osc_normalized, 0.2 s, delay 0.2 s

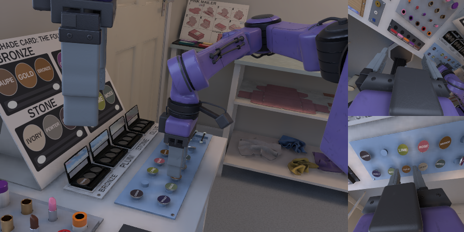R 354 -298 36, 0 0 -100, -37 -93 0, 36. L 514 0 294, 0 0 -100, 0 -100 0, 94. Base. Camera 480 336 409, -16 -92 -37, -99 13 10

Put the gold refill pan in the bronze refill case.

[-0.002, -0.002, -0.059, 0.000, 0.000, 0.000, 0.23, 0.000, 0.000, 0.000, 0.000, 0.000, 0.000, -1.00, 0.000, 0.000, 0.000]
